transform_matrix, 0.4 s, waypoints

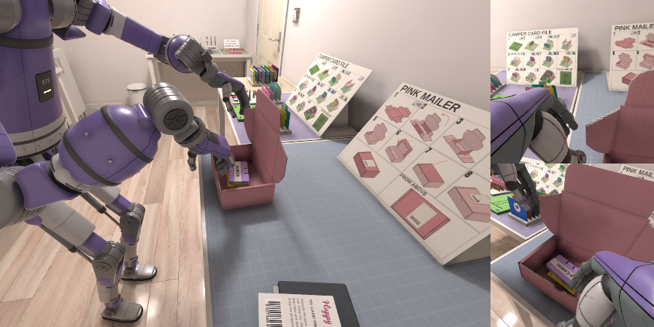R 458 -101 879, -26 26 -93, 90 42 -14, 53, tips 15 13 124, 21 81 125, 4 81 125, -12 82 122. L 535 128 936, 29 -36 -88, -78 -63 0, 32, tips 15 -23 125, 21 -70 125, 4 -70 125, -13 -71 122. Base. Camera 551 -580 1214, 1 83 -56, 100 1 3
right matrix: -0.354 0.898 -0.263 0.458 0.870 0.419 0.259 -0.101 0.342 -0.137 -0.929 0.879; gripper: 0.053; thumb: 0.015 0.013 0.124; index: 0.021 0.081 0.125; middle: 0.004 0.081 0.125; ring: -0.012 0.082 0.122
left matrix: 0.559 -0.776 0.292 0.535 -0.685 -0.631 -0.364 0.128 0.467 0.003 -0.884 0.936; gripper: 0.032; thumb: 0.015 -0.023 0.125; index: 0.021 -0.070 0.125; middle: 0.004 -0.070 0.125; ring: -0.013 -0.071 0.122
base: 0.000 0.000 0.000

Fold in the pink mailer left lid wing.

right matrix: -0.354 0.899 -0.257 0.472 0.872 0.417 0.258 -0.106 0.339 -0.132 -0.931 0.828
left matrix: 0.557 -0.776 0.296 0.535 -0.684 -0.631 -0.365 0.128 0.470 0.001 -0.883 0.936; middle: 0.004 -0.070 0.126
